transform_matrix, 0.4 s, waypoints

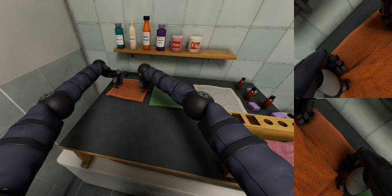R 758 28 16, 3 0 -100, 100 3 3, 26, tips 15 30 123, 21 67 125, 4 75 125, -13 67 122, -27 69 109. L 801 205 16, 4 0 -100, -94 34 -4, 23, tips 16 -32 123, 21 -69 125, 4 -72 125, -13 -66 122, -28 -68 109. Base. Head 0 40. Camera 133 0 462, 77 0 -64, 0 -100 0
right matrix: -0.026 0.999 0.031 0.758 1.000 0.026 0.001 0.028 0.000 0.031 -1.000 0.016; gripper: 0.026; thumb: 0.015 0.030 0.123; index: 0.021 0.067 0.125; middle: 0.004 0.075 0.125; ring: -0.013 0.067 0.122; little: -0.027 0.069 0.109
left matrix: -0.339 -0.940 0.040 0.801 -0.941 0.340 0.000 0.205 -0.014 -0.038 -0.999 0.016; gripper: 0.023; thumb: 0.016 -0.032 0.123; index: 0.021 -0.069 0.125; middle: 0.004 -0.072 0.125; ring: -0.013 -0.066 0.122; little: -0.028 -0.068 0.109
base: 0.000 0.000 0.000
head: -0.001 0.701

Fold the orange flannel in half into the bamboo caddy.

right matrix: -0.023 0.999 0.024 0.758 1.000 0.023 -0.001 0.027 -0.002 0.024 -1.000 0.009; gripper: 0.039; thumb: 0.015 0.018 0.125; index: 0.021 0.074 0.126; middle: 0.004 0.073 0.125; ring: -0.013 0.073 0.122; little: -0.027 0.075 0.109
left matrix: -0.339 -0.940 0.027 0.800 -0.941 0.339 0.003 0.207 -0.012 -0.025 -1.000 0.008; gripper: 0.039; thumb: 0.015 -0.018 0.125; index: 0.021 -0.073 0.126; middle: 0.004 -0.073 0.125; ring: -0.013 -0.072 0.122; little: -0.028 -0.074 0.109
head: 0.001 0.703
